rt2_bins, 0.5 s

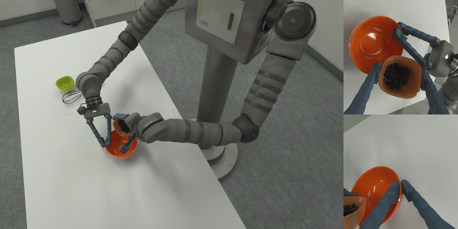R 622 -113 51, 36 65 -66, 75 -63 -21, 3. L 535 -81 114, 0 -71 -70, 3 -70 71, 85. Camera 773 393 883, -43 -40 -81, -67 74 0

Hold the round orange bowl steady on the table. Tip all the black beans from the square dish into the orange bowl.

0 128 128 128 128 128 128 255 135 127 127 121 177 172 101
